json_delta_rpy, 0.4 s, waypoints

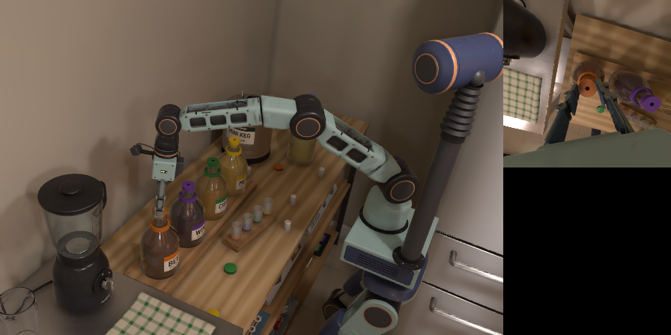R 596 368 267, 8 6 -100, 55 -84 -1, 39. Base. Camera -106 1317 1219, 34 -75 -56, -88 -47 9

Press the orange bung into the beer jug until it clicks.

{"arm": {"position": {"x": 0.0, "y": 0.0, "z": -28.0}, "rotation": {"roll": 0.0, "pitch": -0.1, "yaw": 0.0}, "grip": 0.24}, "base": {"forward": 0.7, "left": -0.7, "turn_left": 0.0}}
